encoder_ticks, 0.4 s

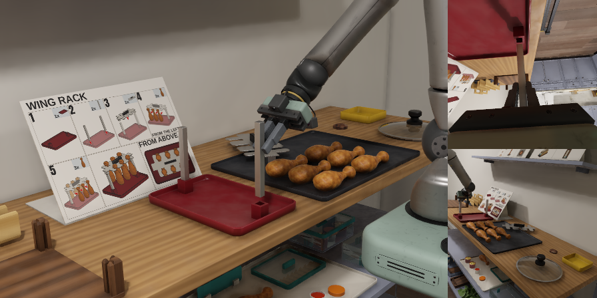R joints -9 2 7 138 73 52 51, 340 260 171, 0 79 -61, -100 0 -1, 15. Torso joints 488. Camera -421 1143 514, 68 -68 -29, -71 -70 -3
1948,2067,2127,3618,2878,2644,2629,15,488

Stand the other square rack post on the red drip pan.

1949,2101,2127,3634,2913,2628,2569,0,488
